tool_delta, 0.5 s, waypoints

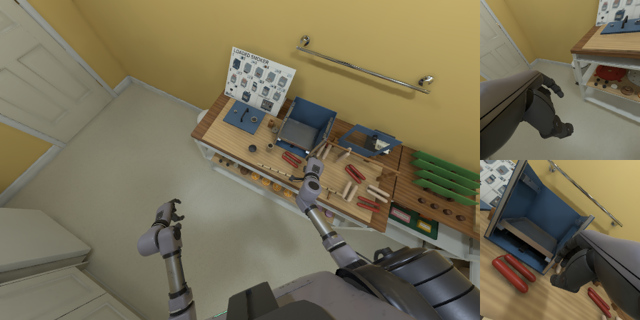R 358 803 290, 18 91 38, 41 -42 81, 24, tips 15 27 124, 22 66 125, 5 66 126, -11 40 66, -27 38 59. L -291 809 56, 25 96 11, 45 -1 -89, 36, tips 15 -11 124, 24 -81 126, 5 -43 74, -11 -40 66, -27 -38 59. Base. Camera 935, 0 93 36, 100 0 0

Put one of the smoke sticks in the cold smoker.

R352450505543498504501t500500500i500500500m500500500r500501499 L500500500500500500499t500501500i500500500m500500499r500500499l500500500 B500500500
